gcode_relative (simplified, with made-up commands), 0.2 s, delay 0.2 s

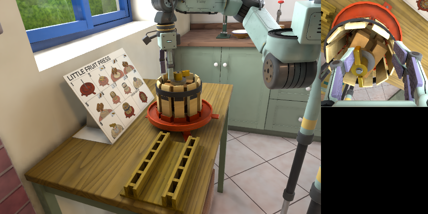R 614 -53 982, 0 0 -100, 52 -85 0, 69. Base. Camera 329 721 1259, 35 -82 -46, -93 -36 -7

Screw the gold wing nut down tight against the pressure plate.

G91 G1 X-9.3 Y5.1 Z-0.5 A0.1 B0.1 C-0.1 S69.4
